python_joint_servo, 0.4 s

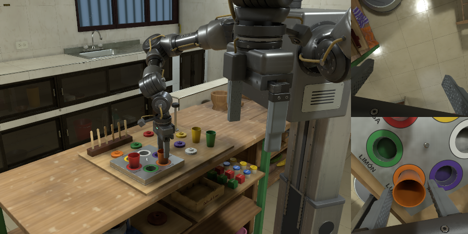R joints 71 52 -111 123 -64 -28 -31, 340 -326 86, 0 0 -100, 13 -99 0, 58. L joints -11 136 18 124 -63 37 145, 381 423 490, 0 0 -100, 0 100 0, 110. Torso joints 933. Base. Camera 618 836 677, -26 -90 -35, -96 27 0
right.servo_j([1.245, 0.909, -1.938, 2.141, -1.125, -0.493, -0.544])
right.gripper.move(0.058)
left.servo_j([-0.192, 2.372, 0.322, 2.162, -1.097, 0.650, 2.539])
left.gripper.move(0.110)
torso.move(0.933)
base.move(0.000, 0.000, 0.000)

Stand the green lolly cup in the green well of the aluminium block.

right.servo_j([1.279, 1.108, -1.926, 2.251, -1.143, -0.478, -0.571])
right.gripper.move(0.061)
left.servo_j([-0.189, 2.373, 0.325, 2.167, -1.097, 0.651, 2.545])
